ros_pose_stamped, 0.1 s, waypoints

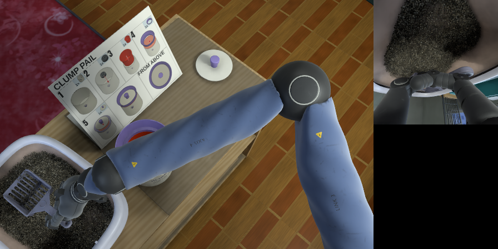R 827 137 151, 33 50 -80, -75 65 9, 0, tips 0 -2 164, 15 -26 119, -15 32 179. Base. Camera 444 -28 1173, 30 -26 -92, -65 -76 0
pose: {position: {x: 0.8265, y: 0.1372, z: 0.1507}, orientation: {x: -0.381, y: 0.870, z: 0.169, w: 0.264}}
gripper: {position: 0.0000}
thumb: {thumb_x: 0.0000, thumb_y: -0.0019, thumb_z: 0.1639}
index: {index_x: 0.0152, index_y: -0.0263, index_z: 0.1194}
middle: {middle_x: -0.0152, middle_y: 0.0322, middle_z: 0.1786}
base: {forward: 0.0000, left: 0.0000, turn_left: 0.000}

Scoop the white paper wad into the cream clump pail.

pose: {position: {x: 0.8271, y: 0.1371, z: 0.1509}, orientation: {x: -0.380, y: 0.869, z: 0.170, w: 0.265}}
thumb: {thumb_x: 0.0000, thumb_y: 0.0028, thumb_z: 0.1620}
index: {index_x: 0.0152, index_y: -0.0266, index_z: 0.1192}
middle: {middle_x: -0.0152, middle_y: 0.0175, middle_z: 0.1744}
base: {forward: 0.0000, left: -0.0004, turn_left: 0.000}
